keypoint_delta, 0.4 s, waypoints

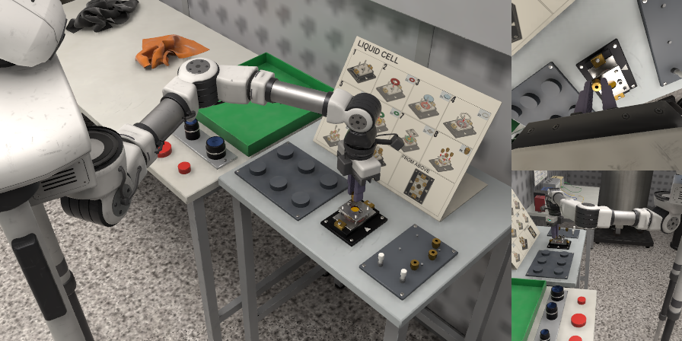R 190 938 1020, 0 100 0, 38 0 -93, 16. Base. Camera 1006, -3 64 76, 100 4 0

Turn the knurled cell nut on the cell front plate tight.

R500498499497500515503500485 B500500500
